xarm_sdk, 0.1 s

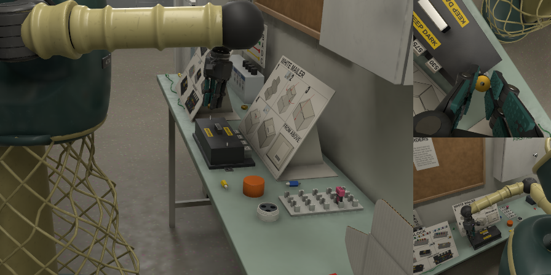R 445 307 975, -12 -6 -99, -86 50 8, 21. Camera 741 -1325 1532, -17 91 -38, 98 20 2
arm.set_servo_cartesian([445.3, 307.4, 975.2, 175.4, -6.3, -119.5])
arm.set_gripper_position(158)

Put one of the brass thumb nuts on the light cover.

arm.set_servo_cartesian([444.3, 300.8, 974.3, 176.7, -6.3, -107.3])
arm.set_gripper_position(0)
